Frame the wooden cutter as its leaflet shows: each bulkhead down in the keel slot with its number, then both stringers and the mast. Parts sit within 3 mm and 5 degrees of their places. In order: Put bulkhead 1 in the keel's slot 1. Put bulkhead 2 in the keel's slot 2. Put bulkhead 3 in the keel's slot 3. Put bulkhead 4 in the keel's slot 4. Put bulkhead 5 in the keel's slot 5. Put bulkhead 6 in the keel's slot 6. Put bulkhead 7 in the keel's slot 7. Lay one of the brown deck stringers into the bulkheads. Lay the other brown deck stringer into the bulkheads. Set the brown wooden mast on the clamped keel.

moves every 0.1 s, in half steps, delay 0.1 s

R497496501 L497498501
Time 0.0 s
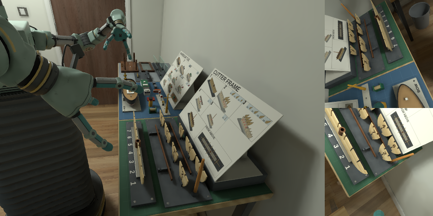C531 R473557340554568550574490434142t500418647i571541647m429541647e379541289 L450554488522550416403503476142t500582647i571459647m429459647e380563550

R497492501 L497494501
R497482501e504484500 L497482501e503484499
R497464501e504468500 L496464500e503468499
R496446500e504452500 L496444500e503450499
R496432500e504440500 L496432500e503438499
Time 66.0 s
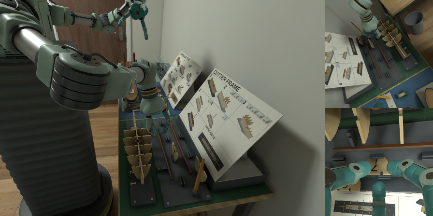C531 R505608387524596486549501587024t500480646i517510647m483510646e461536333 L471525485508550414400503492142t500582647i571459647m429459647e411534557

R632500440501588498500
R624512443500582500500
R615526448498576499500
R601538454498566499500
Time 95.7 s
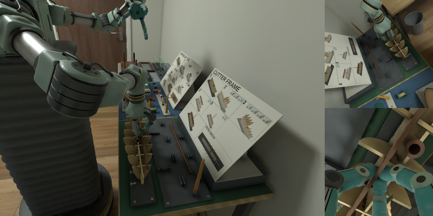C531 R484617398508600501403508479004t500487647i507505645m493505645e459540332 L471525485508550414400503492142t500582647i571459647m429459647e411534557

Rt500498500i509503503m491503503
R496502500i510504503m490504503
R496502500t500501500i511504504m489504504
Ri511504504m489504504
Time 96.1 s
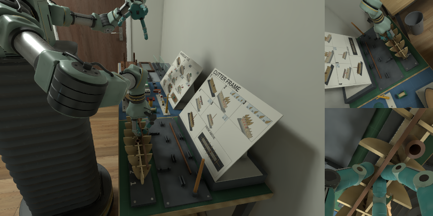C531 R484617398508600501403508479009t500484647i509506645m491506644e459540332 L471525485508550414400503492142t500582647i571459647m429459647e411534557

Rm489504504
Ri510504504
Ri510504504m490504504
Ri510504504m490504504
Rm489504505
R494502499i510505505m489505505
R494488499
R497472501i510505504
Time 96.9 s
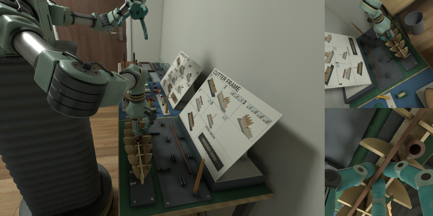C531 R484617398509600501403509479013t500485647i513507646m488507646e459540332 L471525485508550414400503492142t500582647i571459647m429459647e411534557

R513460506499498502500
R536456512t500496500i509506501m489505502
R572468525500500504500i502502499m495503500
R603492535499500506500i496499498m503499498
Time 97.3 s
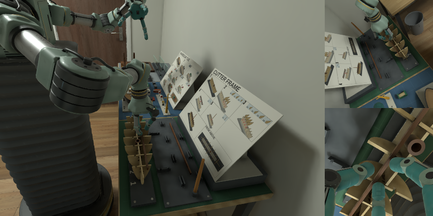C531 R487612399508600501403508479029t500484647i523512650m477512650e460538332 L471525485508550414400503492142t500582647i571459647m429459647e411534557

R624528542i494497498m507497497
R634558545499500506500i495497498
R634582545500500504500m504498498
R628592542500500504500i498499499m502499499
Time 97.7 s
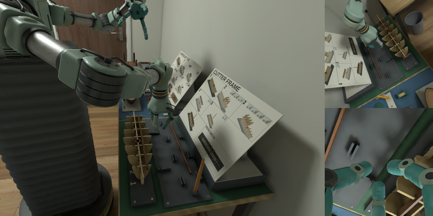C531 R506616405504600501402504479023t500481647i517510647m482510647e467540343 L471525485508550414400503492142t500582647i571459647m429459647e411534557

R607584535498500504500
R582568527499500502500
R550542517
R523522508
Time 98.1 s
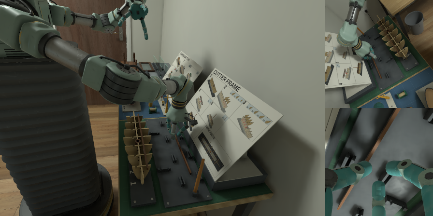C531 R523629411500600500402500479022t500481647i516509647m483509647e473549362 L471525485508550414400503492142t500582647i571459647m429459647e411534557

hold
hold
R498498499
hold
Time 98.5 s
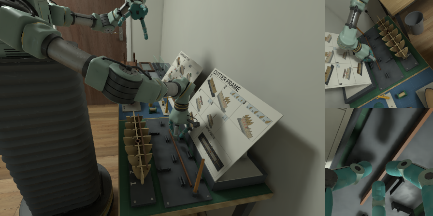C531 R525631411501600501402501479022t500481647i516509647m483509647e473551366 L471525485508550414400503492142t500582647i571459647m429459647e411534557

R498496499
R495492491
R492490479
R490488456
R489492439e491488458
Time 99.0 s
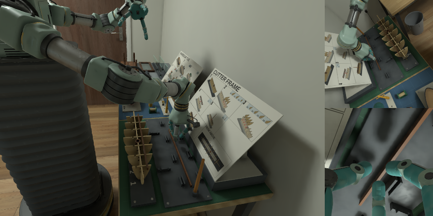C531 R525630410501600500402501479022t500481647i516509647m483509647e473550365 L471525485508550414400503492142t500582647i571459647m429459647e411534557

R488498437
R490504447
R492504465
hold
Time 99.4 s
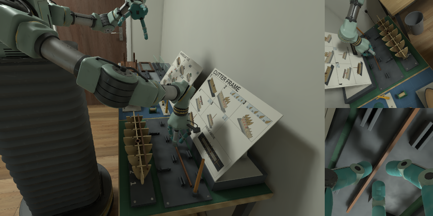C531 R523630401501600501402501479022t500481647i516509647m483509647e471549357 L471525485508550414400503492142t500582647i571459647m429459647e411534557

hold
hold
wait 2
R497504501
R497512501499500497500
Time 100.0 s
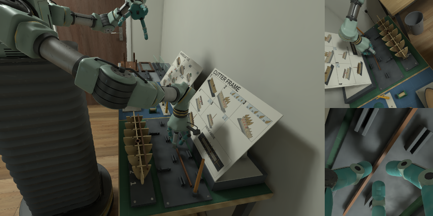C531 R523631399501600501402501479022t500481647i516509647m483509647e471549356 L471525485508550414400503492142t500582647i571459647m429459647e411534557

R497524501
R497530501
R497532501
R497530501t500504500i496498500m504498500
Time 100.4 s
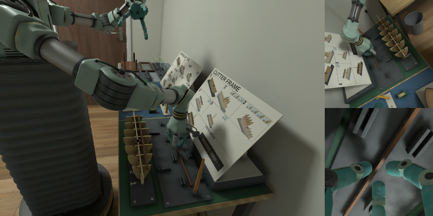C531 R523634399502600500402502479022t500481647i516509647m483509647e470550357 L471525485508550414400503492142t500582647i571459647m429459647e411534557

Rt500505500
Rt500505500i496498500m504498500
R496506498t500505500i496498500m504498500
R496506498t500505500i496498500m504498500
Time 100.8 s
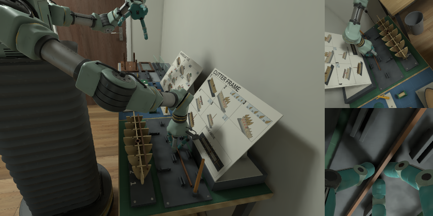C531 R523637399502600500402502479014t500486647i513507646m487508646e470552358 L470525485508550414400503492142t500582647i571459647m429459647e411534557

Rt500505500i496498500
Rt500500499i496497500m499500500
Rt500499499
Ri496496500
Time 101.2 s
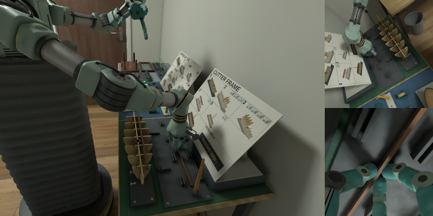C531 R524637399503600500402503479008t500489647i509507647m490507647e470552358 L471525485508550414400503492142t500582647i571459647m429459647e411534557

Rt500506498i498498498m504497498
Rt500512495i492494495m512493494
Rt500517492i487491490m518490489
R493502501t500516492i486489490m516489490
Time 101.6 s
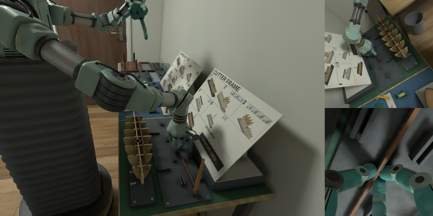C531 R524637399503600500402503479004t500489646i506506646m491506645e470552358 L470525485508550414400503492142t500582647i571459647m429459647e411534557

R493488501i486489489m512490491
R491466500
R496430500
R497394501i487488490m511489492
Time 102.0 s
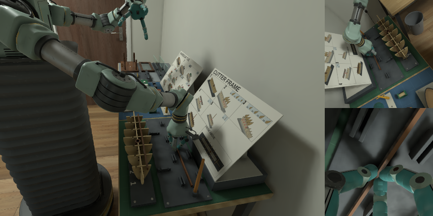C531 R523637399502600500402502479001t500490646i505505645m494506644e470552358 L471525485508550414400503492142t500582647i571459647m429459647e411534557

R498374499
R496364500
R496362500499500502500
R497362501
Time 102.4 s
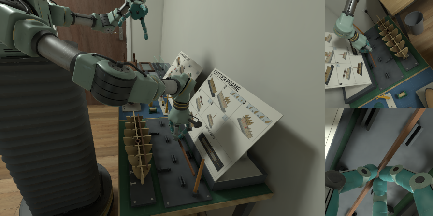C531 R523620399503600500402503479001t500490646i505505645m494505645e471543352 L471525485508550414400503492142t500582647i571459647m429459647e411534557

R497370501
R491384500
R468414498499500502500
R435446498i488487490m510489492e487466465
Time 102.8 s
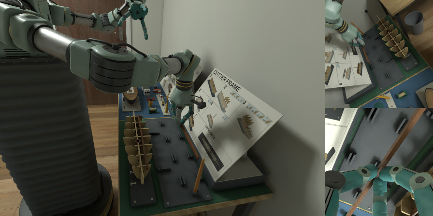C531 R523600399502600500402502479001t500490646i505505645m494505645e472533349 L471525485508550414400503492142t500582647i571459647m429459647e411534557

R399476495e475478449
R370496494499500502500
R351526492
R345552491
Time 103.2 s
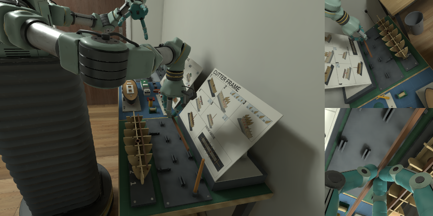C531 R511594399502600500402502479001t500490646i506505645m494505645e468529341 L471525485508550414400503492142t500582647i571459647m429459647e411534557

R342580492t500516491m509488492
R349592493
R370584494501500503500
R401566495t500515492i485490489m514491490
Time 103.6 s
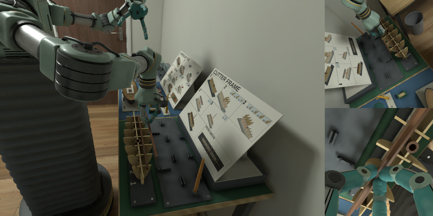C531 R488604397501600499402501479001t500489646i505505645m494505645e462533333 L471525485508550414400503492142t500582647i571459647m429459647e411534557

R437538497
R467518500
hold
hold
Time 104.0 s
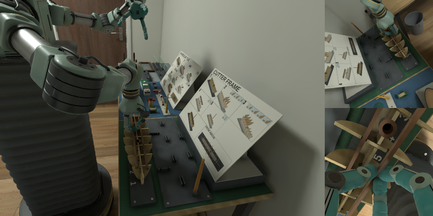C531 R475613396501600500402501479001t500490646i505505645m494505644e459537330 L471525485508550414400503492142t500582647i571459647m429459647e411534557

hold
hold
R497500501499500497500
R498502499501500494500
hold
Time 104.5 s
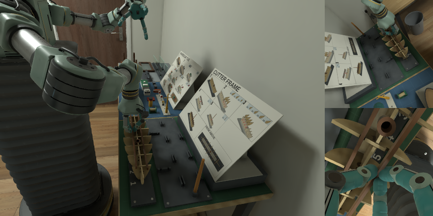C531 R475613396501600500402501479001t500490646i505505645m494506644e459537330 L471525485508550414400503492142t500582647i571459647m429459647e411534557

R498504499500500496500
R497504501
R497506501
R497508501
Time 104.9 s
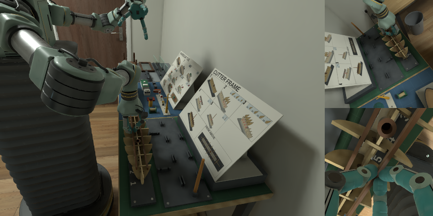C531 R475614396503600500402503479001t500490646i505505645m494506644e458538330 L471525485508550414400503492142t500582647i571459647m429459647e411534557

R497508501
hold
hold
hold
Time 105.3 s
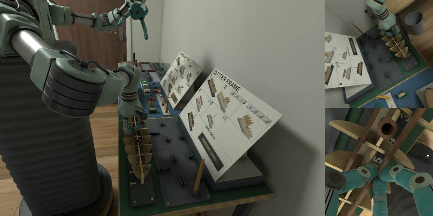C531 R475616396503600500402503479001t500490646i505505645m494505644e458538330 L471525485508550414400503492142t500582647i571459647m429459647e411534557

hold
R497502501501500498500
R497504501500500496500
R497506501
R496504500t500511494i489492492m510492493
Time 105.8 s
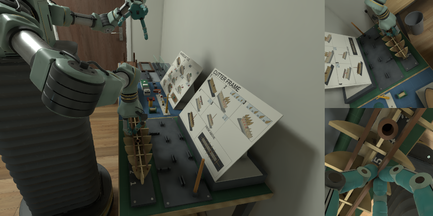C531 R475616396504600500402504479001t500490646i505505645m494506644e458539330 L471525485508550414400503492142t500582647i571459647m429459647e411534557

Rt500504498i496497498m504497498
Rt500499500i501500500m499500500
Rt500498500i502501500m498501500
Rt500496500i503501500m497501500
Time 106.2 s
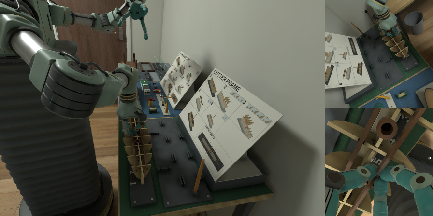C531 R475617396505600500402505479004t500489646i506507646m493507645e458539330 L471525485508550414400503492142t500582647i571459647m429459647e411534557

hold
Rt500496501
Rt500495501i502500499
Rm499500500
R500498500t500494502i501500500
hold
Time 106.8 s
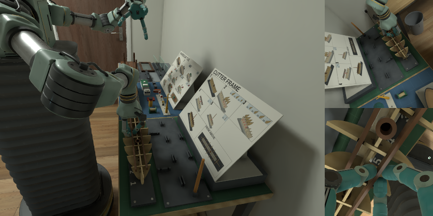C531 R474617396505600500402505479008t500488645i509508645m491508645e458539330 L471525485508550414400503492142t500582647i571459647m429459647e411534557

Rt500494503m499500500
Rt500493503i499500500
hold
Rt500492503
R502496501
R502482501t500491503
R502460501
R506426496500500500500m501500500
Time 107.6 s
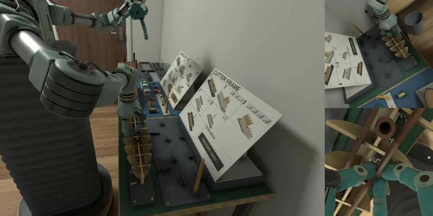C531 R474616396505600500402504479010t500486646i509508645m490507645e458539330 L471525485508550414400503492142t500582647i571459647m429459647e411534557

R514396489t500489502i505502500m496502500
R537378469t500494500i509504501m492504501
R564374444499500502500t500498499i510504501m491504502
R590396421t500502498
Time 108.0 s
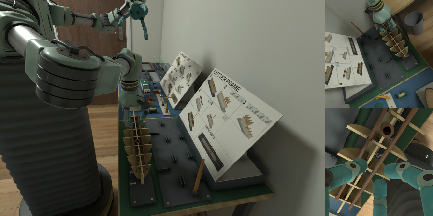C531 R478602394505600500402505479024t500474648i514510645m486510645e458532328 L471525485508550414400503492142t500582647i571459647m429459647e411534557

R608424407500500504500i504501501m496501501
R617456400
R621478398
R621490398m499500500
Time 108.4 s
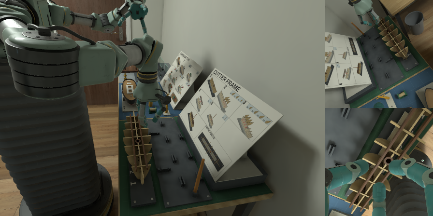C531 R494590380503600500402503479029t500477646i519512647m481511647e454525322 L471525485508550414400503492142t500582647i571459647m429459647e411534557

R621496398499500502500
R621496398
R619496397499500502500
R619498397e547504551
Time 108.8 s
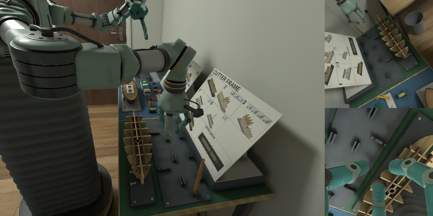C531 R514590364501600500402501479030t500477646i520512647m480511647e454525323 L471525485508550414400503492142t500582647i571459647m429459647e411534557

R615500399
R599508416498500499500
R574514437
R542514462
